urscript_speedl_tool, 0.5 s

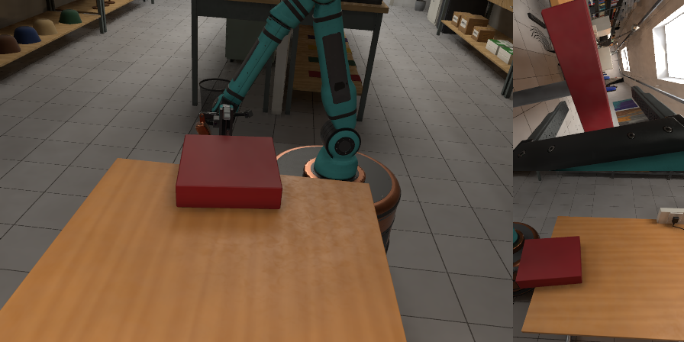R -60 651 1367, 7 0 -100, 0 -100 0, 110. Camera 709, 3 50 87, 100 -6 0

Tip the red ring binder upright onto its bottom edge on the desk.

speedl(in_tool([0.000, -0.018, 0.005, 0.00, 0.00, 0.00]), a=5)
rq_move(0)
